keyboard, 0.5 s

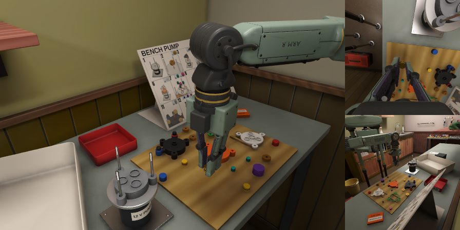R 68 332 400, 0 100 0, -76 0 65, 15. Base. Camera 1237, -1 47 88, 100 2 0

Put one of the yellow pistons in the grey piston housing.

> a86 r73 s27 q11 x6
